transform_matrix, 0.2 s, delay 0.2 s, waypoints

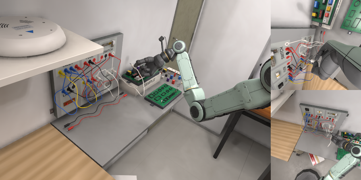R 629 293 271, -16 98 -8, 35 -2 -94, 0, tips 22 42 129, 25 66 131, 8 54 76, -13 52 68. Base. Camera -302 610 790, 78 -29 -55, -26 -96 13
matrix: 0.922 0.352 -0.158 0.629 0.177 -0.022 0.984 0.293 0.343 -0.936 -0.083 0.271; gripper: 0.000; thumb: 0.022 0.042 0.129; index: 0.025 0.066 0.131; middle: 0.008 0.054 0.076; ring: -0.013 0.052 0.068
base: 0.000 0.000 0.000

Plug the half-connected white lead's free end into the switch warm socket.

matrix: 0.998 -0.058 -0.035 0.692 0.031 -0.057 0.998 0.329 -0.060 -0.997 -0.055 0.287; thumb: 0.023 0.047 0.126; index: 0.026 0.060 0.128; middle: 0.008 0.053 0.077
base: 0.000 0.000 -0.001
